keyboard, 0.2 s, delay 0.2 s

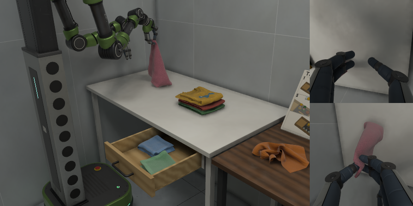R -32 405 1991, 20 94 29, -68 34 -65, 0, tips 0 -5 145, 12 4 146, -12 5 147. L -213 521 2092, 18 95 -25, -31 30 90, 27, tips 0 23 146, 12 -22 147, -12 -21 147. Base. Camera 1479, -2 38 92, 100 5 0

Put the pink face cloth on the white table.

R> a12 f24 s21 L> x1
